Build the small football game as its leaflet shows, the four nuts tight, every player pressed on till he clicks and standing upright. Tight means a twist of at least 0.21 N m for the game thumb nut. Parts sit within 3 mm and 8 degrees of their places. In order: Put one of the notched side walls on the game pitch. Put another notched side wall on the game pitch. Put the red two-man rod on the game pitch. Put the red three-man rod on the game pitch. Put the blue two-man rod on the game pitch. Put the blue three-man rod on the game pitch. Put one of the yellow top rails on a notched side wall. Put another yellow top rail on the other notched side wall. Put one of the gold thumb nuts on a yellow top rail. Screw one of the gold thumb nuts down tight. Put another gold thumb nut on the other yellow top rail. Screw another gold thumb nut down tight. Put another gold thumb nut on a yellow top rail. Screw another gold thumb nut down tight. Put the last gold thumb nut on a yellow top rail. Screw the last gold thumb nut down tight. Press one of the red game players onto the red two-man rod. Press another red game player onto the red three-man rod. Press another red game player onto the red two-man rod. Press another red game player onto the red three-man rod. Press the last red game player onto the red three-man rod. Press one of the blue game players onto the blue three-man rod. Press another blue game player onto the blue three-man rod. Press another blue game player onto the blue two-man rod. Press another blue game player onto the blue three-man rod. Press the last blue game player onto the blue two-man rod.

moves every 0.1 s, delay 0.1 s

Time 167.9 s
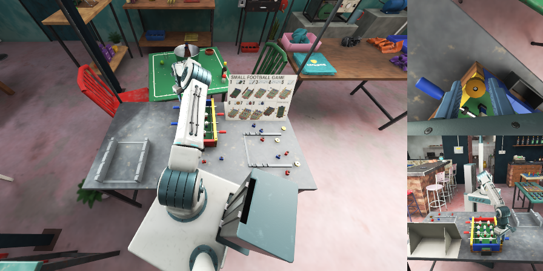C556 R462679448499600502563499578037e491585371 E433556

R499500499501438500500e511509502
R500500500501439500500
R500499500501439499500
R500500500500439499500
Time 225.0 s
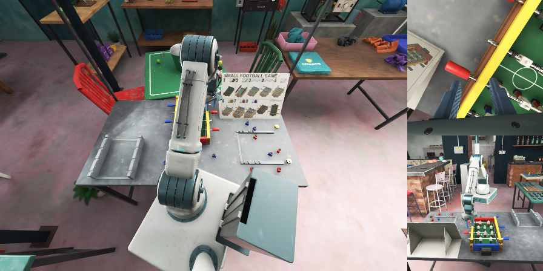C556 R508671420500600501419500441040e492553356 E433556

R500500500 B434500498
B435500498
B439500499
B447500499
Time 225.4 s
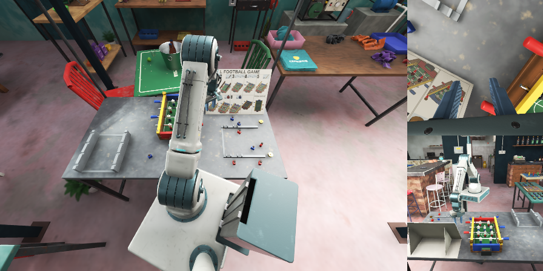C556 R508671420500600501419500441040e492553356 E433556

B458500500
B472500500
B486500500
hold
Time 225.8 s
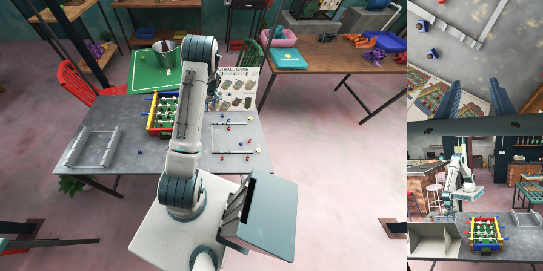C556 R507671420499600501419500441040e494553355 E433556

hold
hold
hold
hold
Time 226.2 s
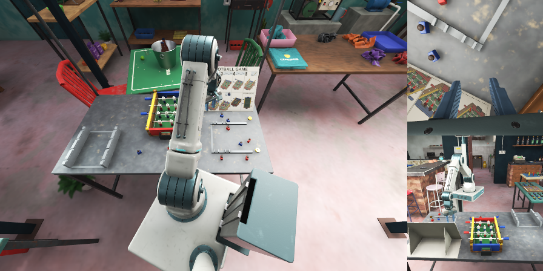C556 R508671420500600501419500441040e495553355 E433556

R508500500500495500504 B500500500
R519500500500488500500
R538500500500476500500
R552500500500467500500
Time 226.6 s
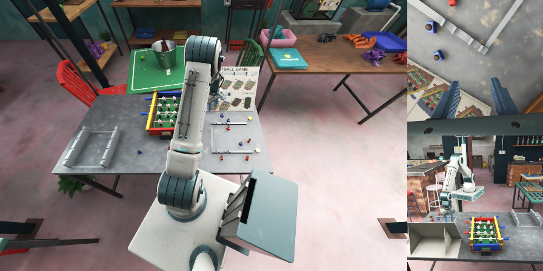C556 R513671420500600501426500433044e497554355 E433556

R562500500500461500500
R566500500500458500500e550517492
R567500501500457500500e550520490
R567502500500457500500
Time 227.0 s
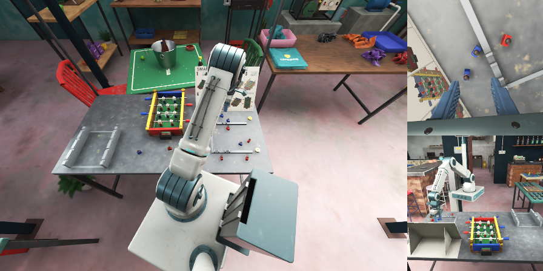C556 R538671420500600500473500404044e514559353 E433556

R566509500501457500500
R566517501501457500500
R565528501501458500500
R560535501500461499500
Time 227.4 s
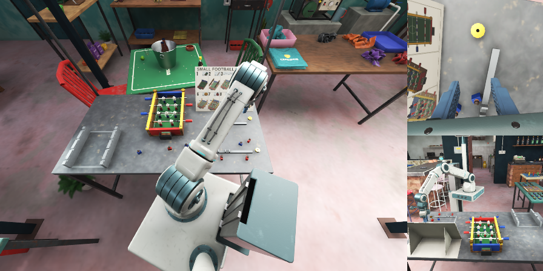C556 R565676420500600500532500405044e532571350 E433556

R545531500500471499500
R528521501501481499500
R513509501501490500500
R504504500
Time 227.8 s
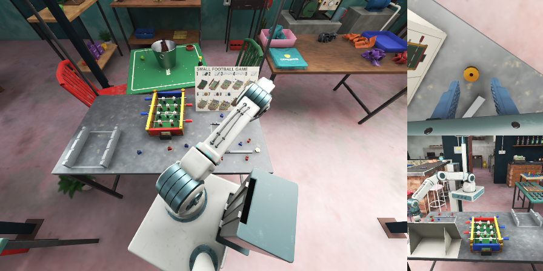C556 R581687420500600501564500423044e542590349 E433556

hold
hold
hold
R498501501500496499500
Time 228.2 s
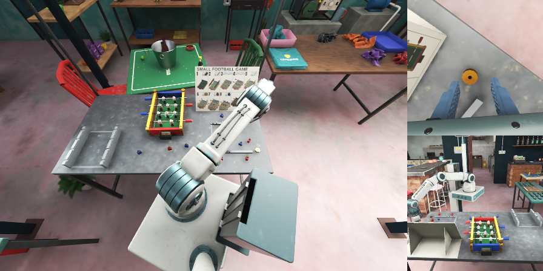C556 R582687420500600501565500424044e543592349 E433556

R497505502500491499500
R495512503500485500500
R494518503500482500500
R495523502500485500500
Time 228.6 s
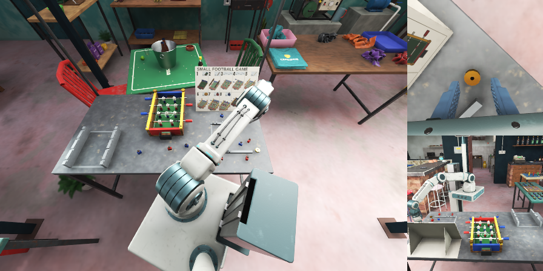C556 R581691421500600501575500434044e543593350 E433556

R497523502501492499500
R498518501e504514501
R499511500500499500473e502509499
R500505499
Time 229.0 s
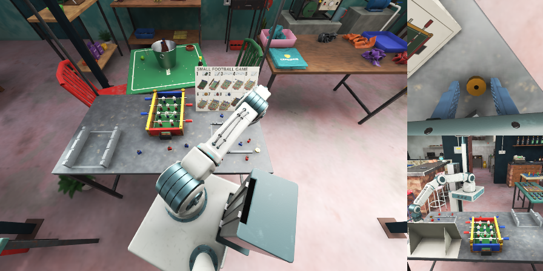C556 R579699422501600501582500443039e543599351 E433556

R500502500500500500500
hold
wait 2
R500496500
R499488499500499500500
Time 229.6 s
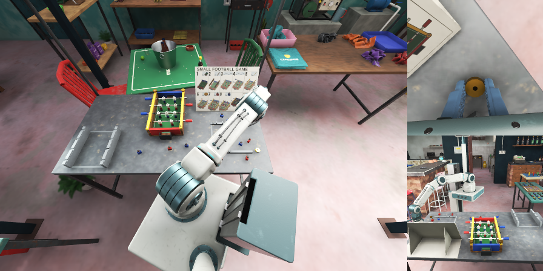C556 R579699422501600501582500443027e543600351 E433556

R493473497500494500500
R482462494500486500500
R467454490500474500500
R453453486500463500500
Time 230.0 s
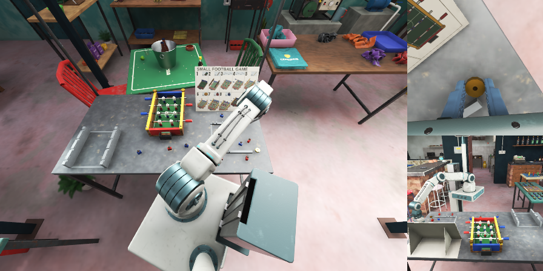C556 R576690421501600501587500450027e543590349 E433556

R444455483499456501500e492442478
R440462482499452501500e492452478
R439474482499451500500e491462482
R439486482499451500500e490471487
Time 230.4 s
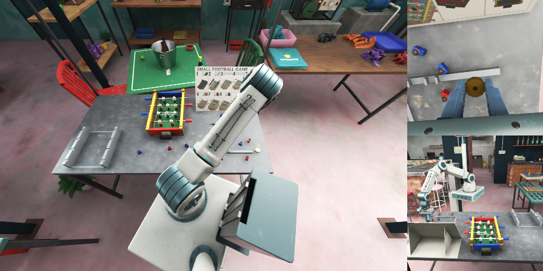C556 R556673415501600501600499506027e540567341 E433556

R439494482499452501500e492480491
R440498482499452501500e492485494
R440500482500452501500e492488497
R439500483500452500500e491490499
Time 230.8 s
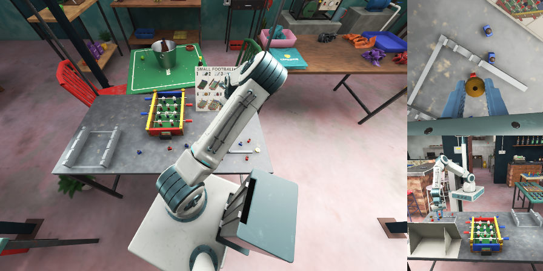C556 R531669407500600501574500567027e536557336 E433556

R440500483500452500500e491493502
R440500483500452500500e490495504
R441499482500453501500e489497506
R440500482500453501500e488499508
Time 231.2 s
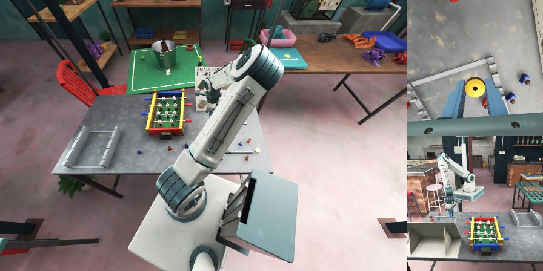C556 R507669401500600501515499599027e532553337 E433556

R440500482500452500500e488501511
R441500482500452500500e487504514
R443500483500454500500e485506516
R447502485500458500500
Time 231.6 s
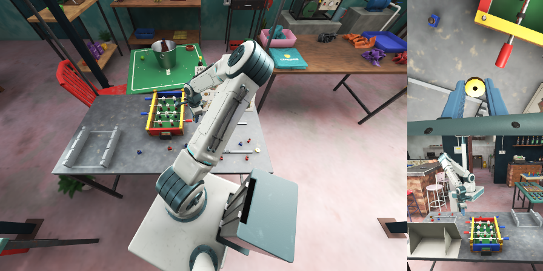C556 R482669393500600501450499587027e527553341 E433556

R460506488500468500500
R474509493500479501500
R488507496500490501500
hold
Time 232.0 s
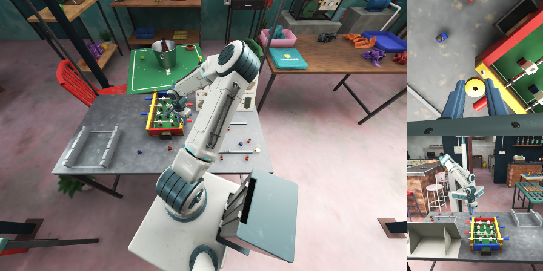C556 R466671388500600501416499554027e521556347 E433556

hold
R500500500
hold
R499500501
R497501502
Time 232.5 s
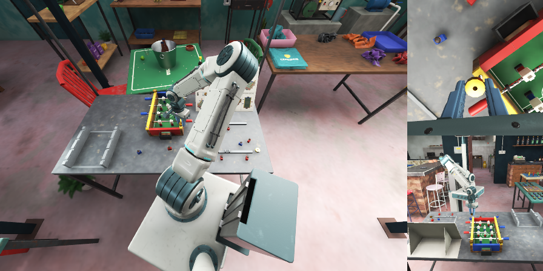C556 R464672388499600501415499552027e520557348 E433556

R496503502499499500500
R495503502
R496502502
hold
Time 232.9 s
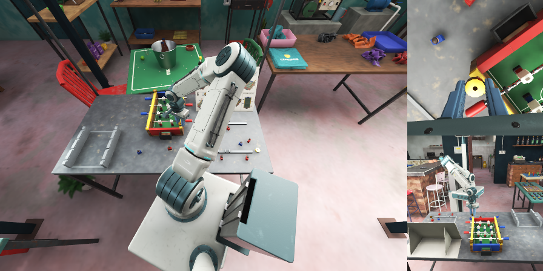C556 R463673389499600500414499551027e520558349 E433556

hold
hold
R500501500
R500502500
R500503500
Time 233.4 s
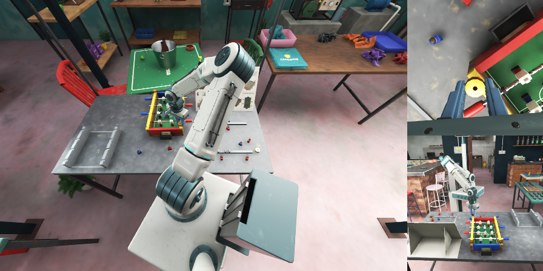C556 R462673389499600500414499551027e519558350 E433556

R500505500
R500506500
R500506500
R500506500
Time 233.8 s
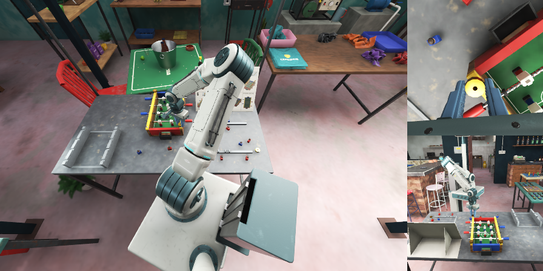C556 R462675389499600500414499551027e519560351 E433556

R500505500
hold
hold
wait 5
R500500500500504500500
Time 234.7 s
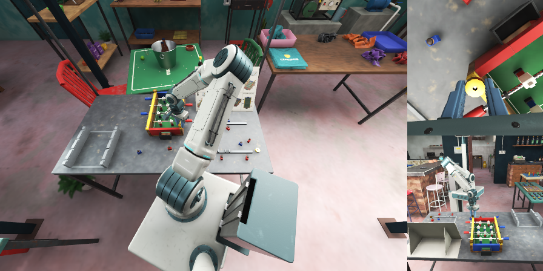C556 R462677389499600500414500551027e518561352 E433556

R500500500500523500500
R500500500500544500500
R500500500500556499500e482486498
R500500500500559499500
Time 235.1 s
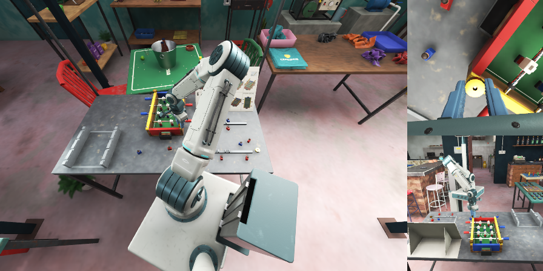C556 R462677389499600500441499581026e516558352 E433556

R500500500500559499500
R500500500499559499500e480486498
R500500501499559499500
R500500501499559500500
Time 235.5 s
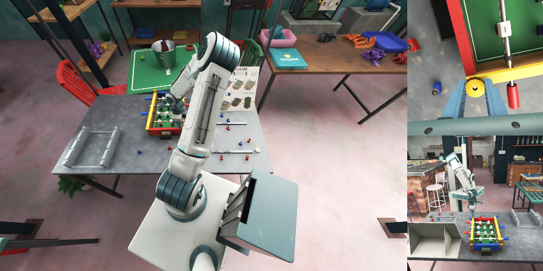C556 R462677389499600501519500598026e507552351 E433556

R500500501500559500500
R500500501500559499500e478490497
R500500501500559499500
R500500501500559500500
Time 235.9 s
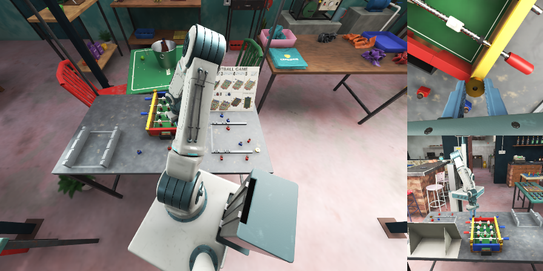C556 R462677389500600500585500552026e498547350 E433556

R501500501500559500500
R501500501500559500500
R501500501500558500500
R501500501500558499500e479495498
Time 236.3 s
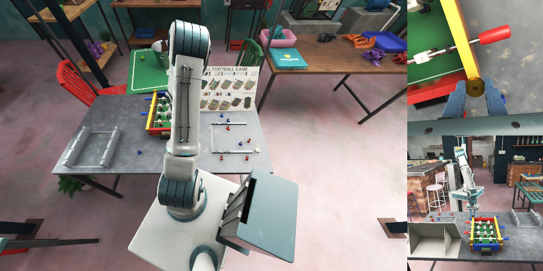C556 R462677389499600501596501473025e488544348 E433556

R501500501500559499500
R501500501500559500500
R501500501500559500500
R501500501500559499500
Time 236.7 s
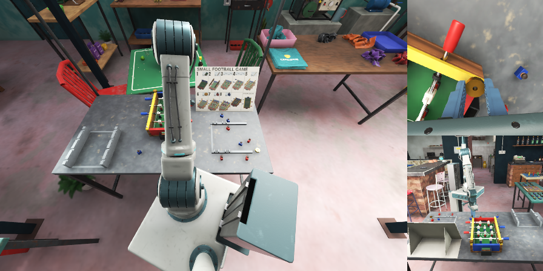C556 R462677389500600501546501411026e480543347 E433556

R501500501500559499500
R502500501500559500500e481500497
R502500501500559500500
R502500500499559500500
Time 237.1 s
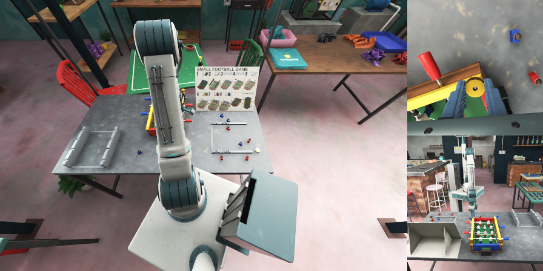C556 R462677389500600501466500406026e470542346 E433556

R502500500499559499500
R501500500499555499500e482502497
R502500500500536499500
hold
